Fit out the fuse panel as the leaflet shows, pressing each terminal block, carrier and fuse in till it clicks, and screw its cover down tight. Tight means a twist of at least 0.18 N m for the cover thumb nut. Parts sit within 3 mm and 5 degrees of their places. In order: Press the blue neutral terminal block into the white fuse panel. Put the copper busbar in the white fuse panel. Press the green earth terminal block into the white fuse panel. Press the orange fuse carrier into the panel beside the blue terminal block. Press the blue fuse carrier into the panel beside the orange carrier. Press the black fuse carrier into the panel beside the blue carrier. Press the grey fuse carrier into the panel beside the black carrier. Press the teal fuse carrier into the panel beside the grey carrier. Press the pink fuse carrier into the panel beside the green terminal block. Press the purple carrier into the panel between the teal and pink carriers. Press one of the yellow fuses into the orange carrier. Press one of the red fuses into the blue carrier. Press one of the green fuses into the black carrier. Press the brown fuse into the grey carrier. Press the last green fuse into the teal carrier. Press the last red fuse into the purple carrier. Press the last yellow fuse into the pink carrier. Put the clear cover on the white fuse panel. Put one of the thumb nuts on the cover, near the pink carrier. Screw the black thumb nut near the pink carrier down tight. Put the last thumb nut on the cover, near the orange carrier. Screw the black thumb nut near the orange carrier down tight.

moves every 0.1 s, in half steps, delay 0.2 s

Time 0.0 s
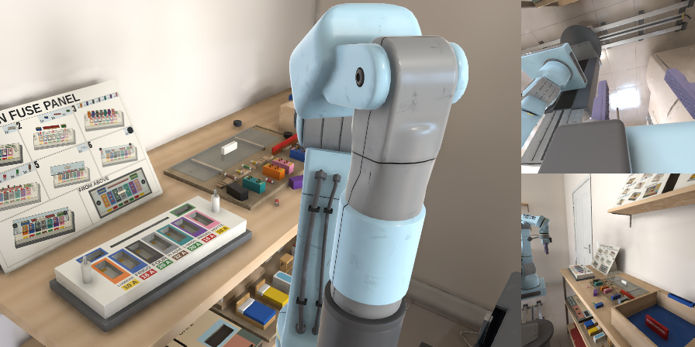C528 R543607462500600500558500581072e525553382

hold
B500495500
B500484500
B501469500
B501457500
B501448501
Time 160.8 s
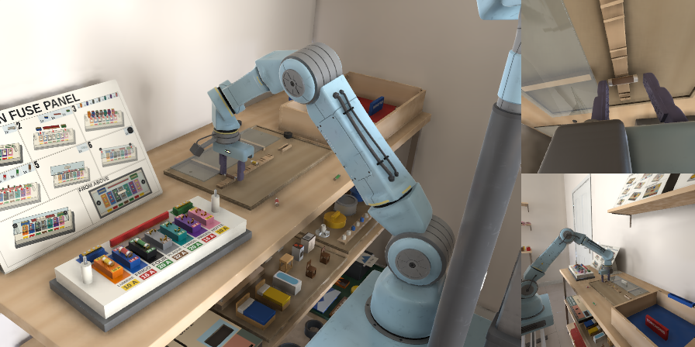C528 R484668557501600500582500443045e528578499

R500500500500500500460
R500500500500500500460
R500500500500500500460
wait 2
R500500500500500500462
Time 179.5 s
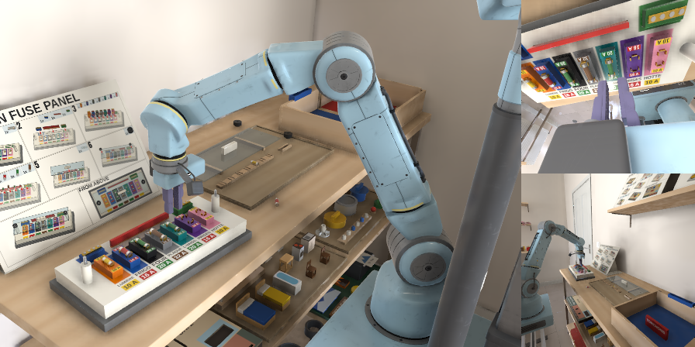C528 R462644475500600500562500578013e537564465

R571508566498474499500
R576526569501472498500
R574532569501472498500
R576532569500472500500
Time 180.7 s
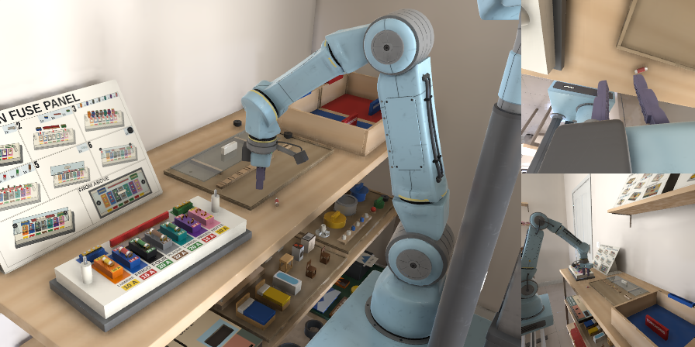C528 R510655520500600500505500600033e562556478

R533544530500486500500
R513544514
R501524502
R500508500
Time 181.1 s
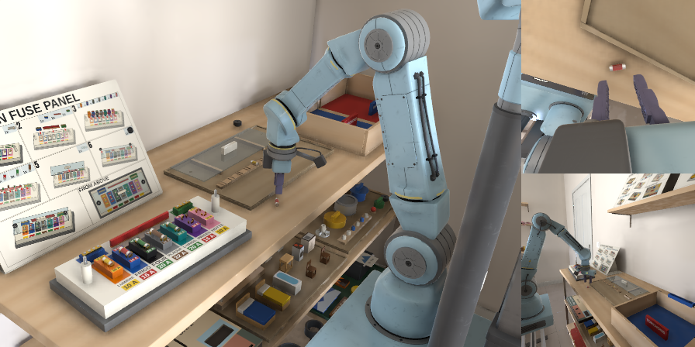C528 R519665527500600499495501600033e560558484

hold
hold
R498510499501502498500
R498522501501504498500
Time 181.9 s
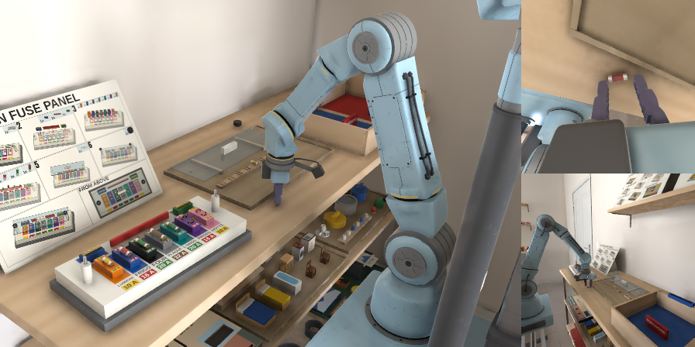C528 R518671528501600500496500600033e556559487

R499502502
R500500500500500500467
hold
R500500500
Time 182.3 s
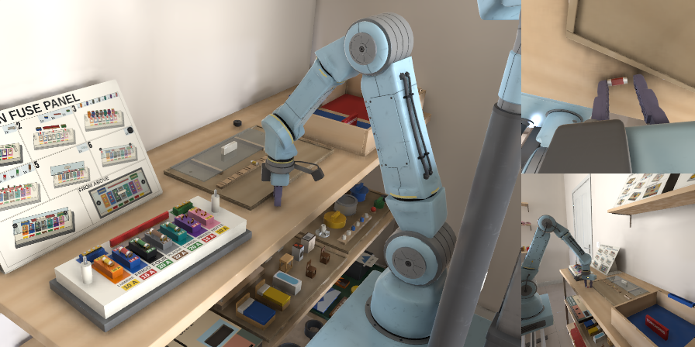C528 R518672528501600500497500600032e555560487

hold
hold
hold
hold
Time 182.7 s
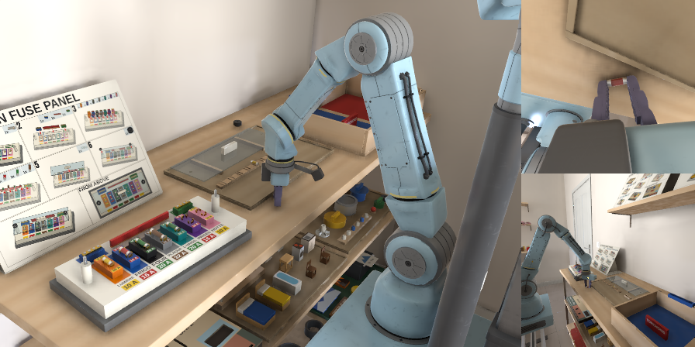C528 R518672528501600500497500600024e555560487

hold
R497476497
R490450491500496500500
R471438471500484500500
R448440450500472500500
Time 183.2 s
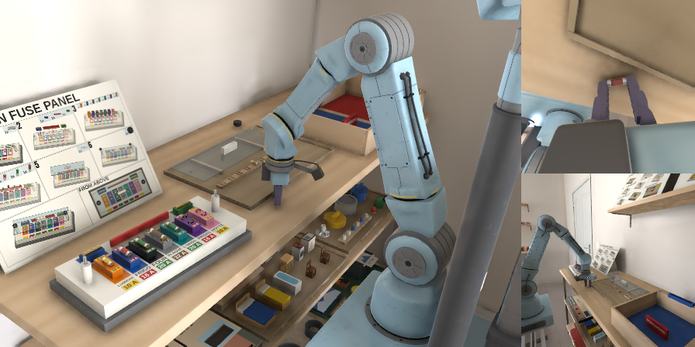C528 R518668528501600500496500600024e558558484

R435444436500466500500
R430448432500464500500
R428452432500462500500
R430452430500464500500
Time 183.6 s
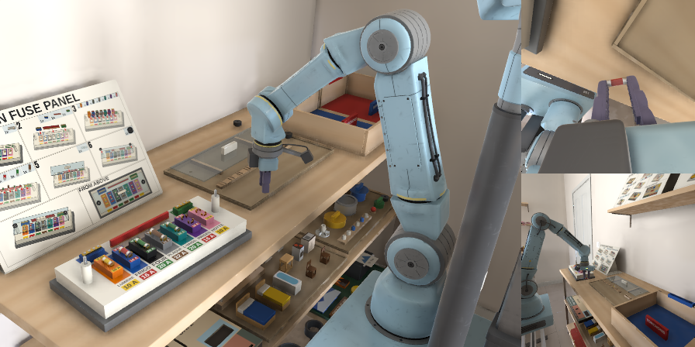C528 R506655516500600500475500597024e561556477

R432452431500464500500
R430452432500464500500
R428450432500462500500
R428454432500462500500
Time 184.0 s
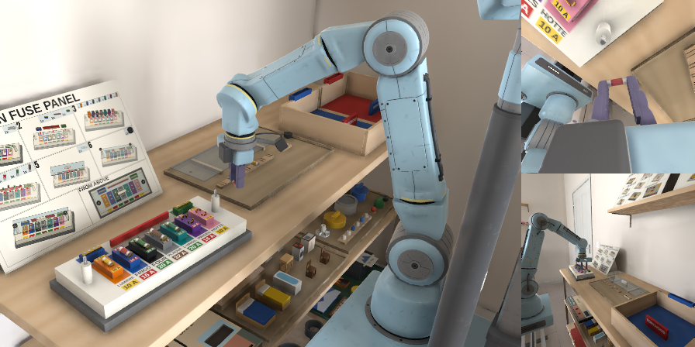C528 R490644501501600501449500586024e558556474

R430470432500464500500
R433496435498466499500
R458542459500478500500
R482578482e461516497
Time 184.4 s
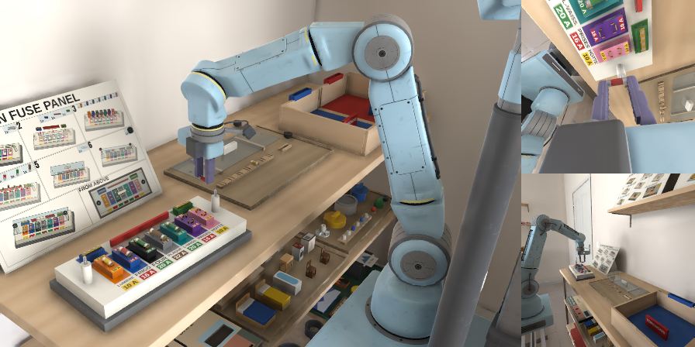C528 R475636486501600501427500568024e550559472

R497574497499498502500
R500548500
R501528502
R500520500
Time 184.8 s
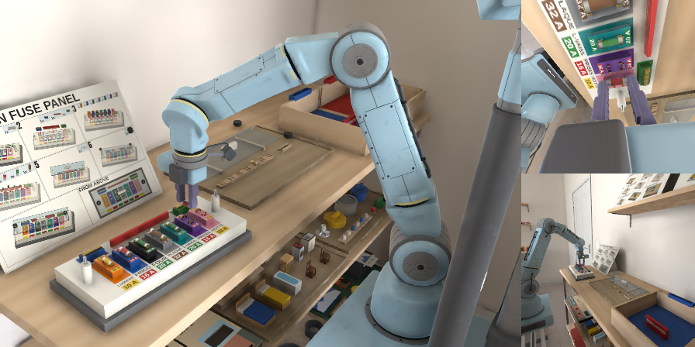C528 R471650482500600501422500562024e543562473

hold
R500502500
hold
hold
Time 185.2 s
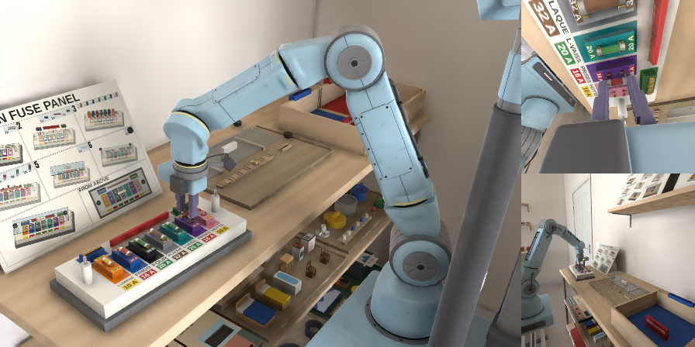C528 R471653482500600501422499563024e542562473

R500502500498500499500
R501504498
R500508500
R500510500
R500510500
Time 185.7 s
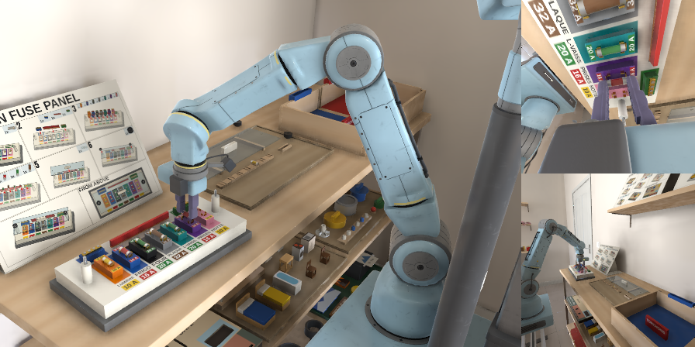C528 R471654482500600500422500563024e542563473

R500510500
R500510500499502498500
hold
hold
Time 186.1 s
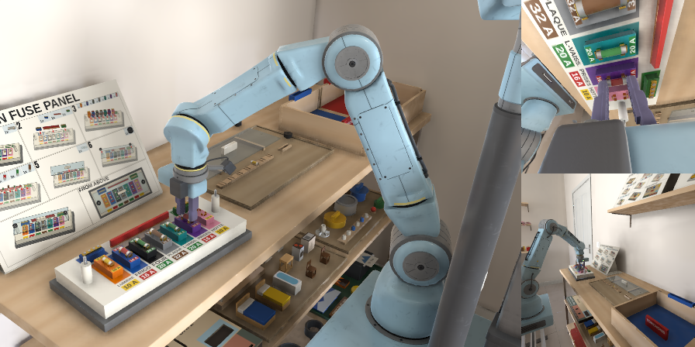C528 R471655482500600500422500563024e541563473

R500518500
R500528500
R500526500
R500522500
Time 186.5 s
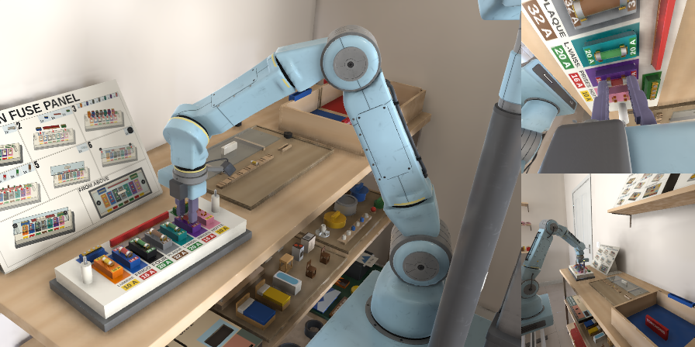C528 R471656482500600500423500563024e541563473

R502512501
R502500501
R502498501
hold
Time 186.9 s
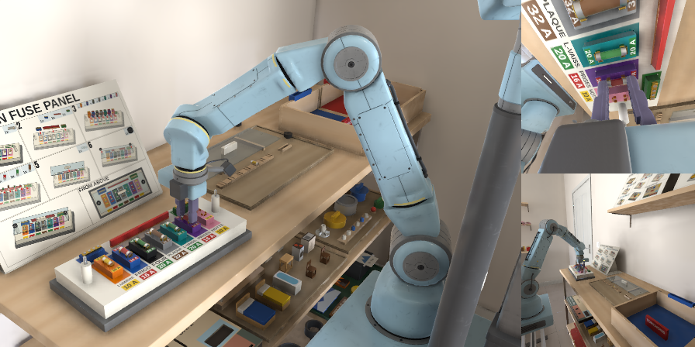C528 R471656482500600501422500563024e541563473

R500498500500500500500
hold
R502498501500500500510
R502498499500500500508
R505500497
hold
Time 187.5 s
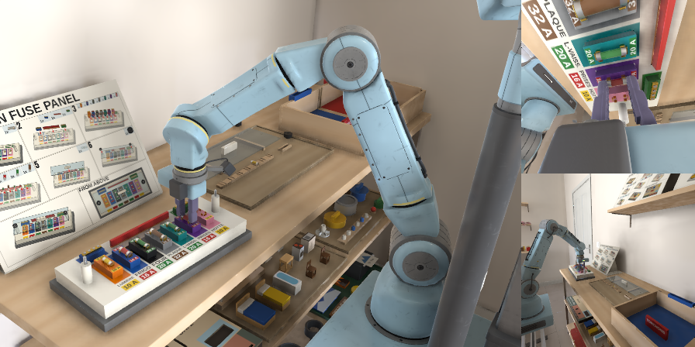C528 R471656482501600500422501563029e541563473

R501500498
hold
hold
hold
hold
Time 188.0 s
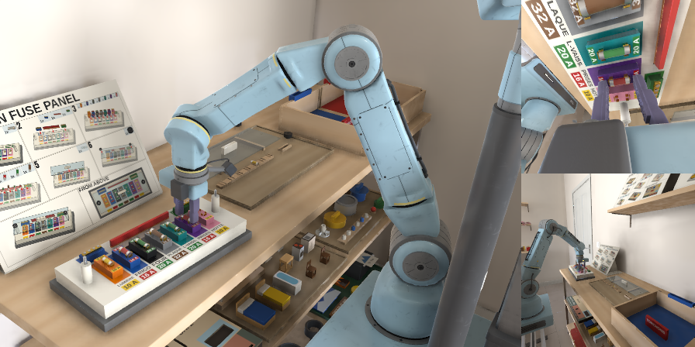C528 R471656481501600500422501563033e541563473

R500476500
R503450505
R513438529
R521444558500498500497
R531472582
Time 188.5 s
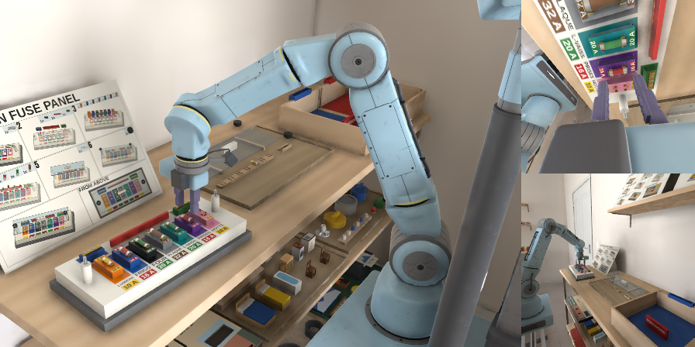C528 R472648482501600500422500563032e544562473

R535498595500498500500
R536510602
R537512602500498500500
R539514603
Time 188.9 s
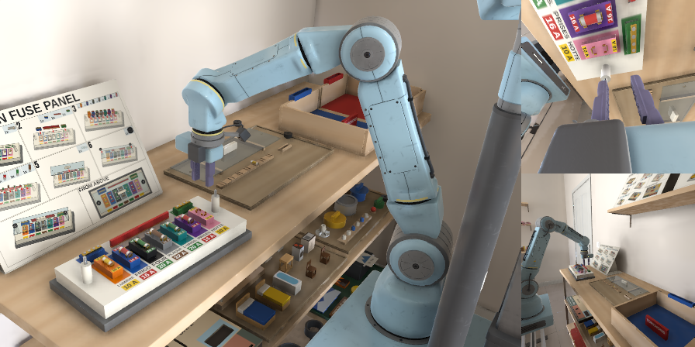C528 R479643501500600500421500562029e550560477

R539514603501498498500
R537512604
R535510602500498500500
R539512605
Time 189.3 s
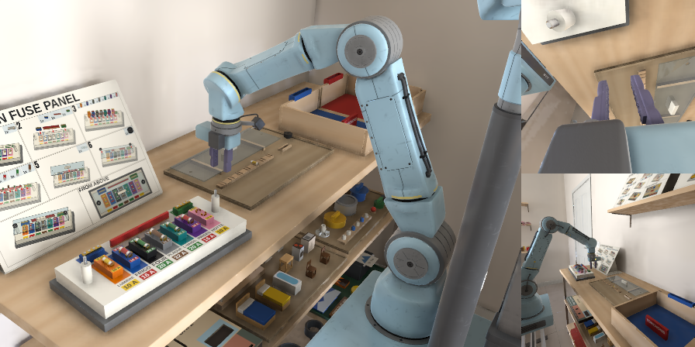C528 R488647526501600500420501561029e551561487

R538512600500498500500
R537512604500498500500
R537512602500498500500
R539512603502498501500
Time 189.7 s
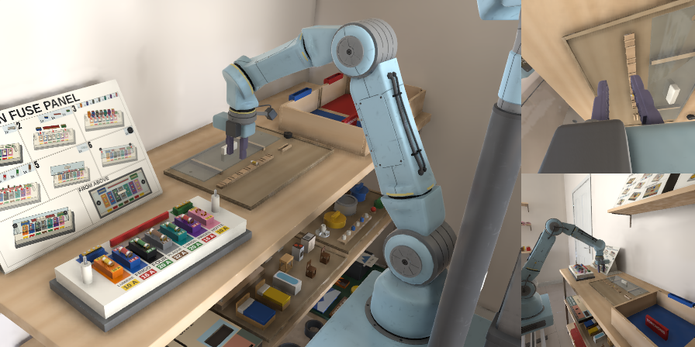C528 R496649549501600499420501559029e551565498

R537514598502498501500
R529528581500498500500
R520542560e488530542
R512548532e486522527
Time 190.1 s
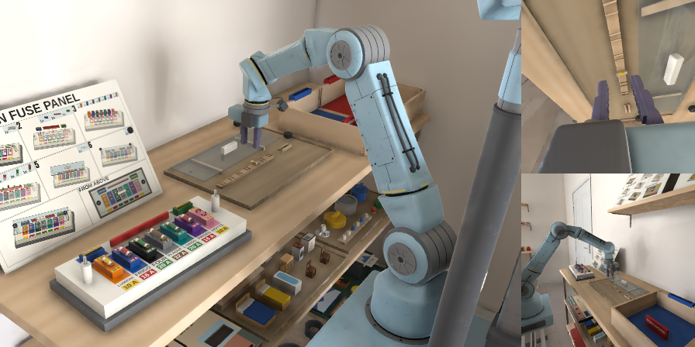C528 R504653570501600499419501558029e550571510

R504544514
R501526504
hold
R501500498
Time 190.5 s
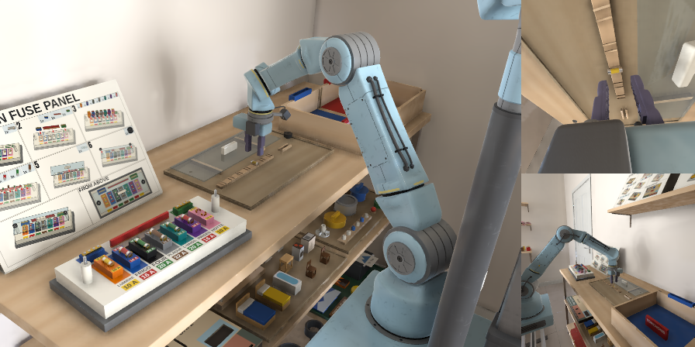C528 R506662575501600499419501558029e548575515

hold
R501502498
R501512498499498502500
R501522498499496502500
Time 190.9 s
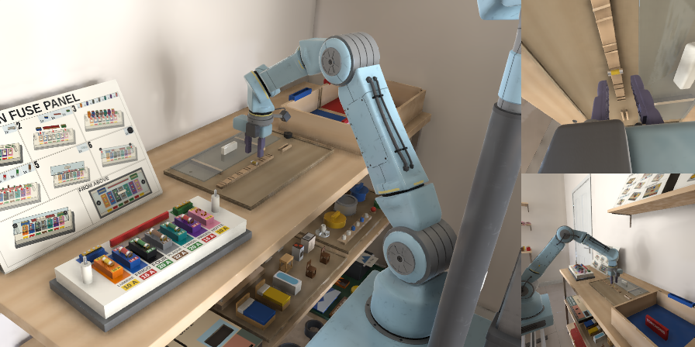C528 R506662575501600500419501558029e548575515

R502526501
R500524500
R499514502
R498506501
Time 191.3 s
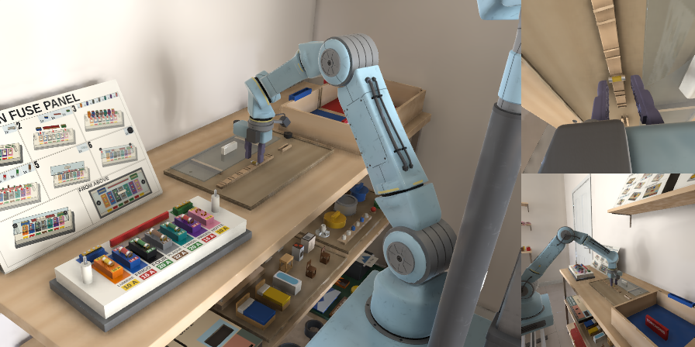C528 R506667574500600499418500557029e548576516

R498502501
hold
R500500500502500501470
hold
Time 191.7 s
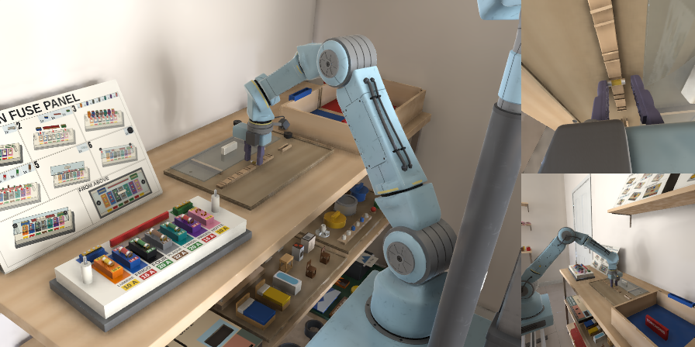C528 R506668575500600499418500557029e547576517

hold
hold
hold
hold
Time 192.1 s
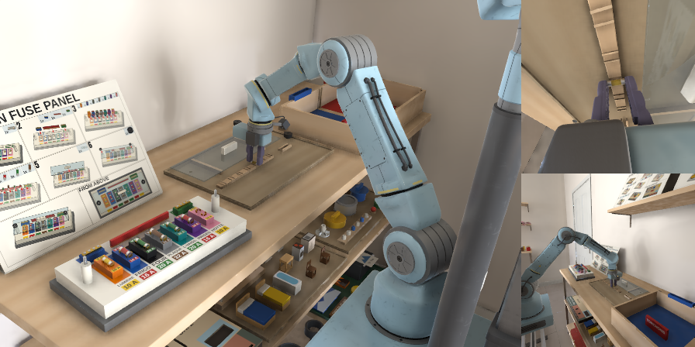C528 R506668575500600500418500557022e548576516

hold
hold
R501480498
R498456493
R490442468
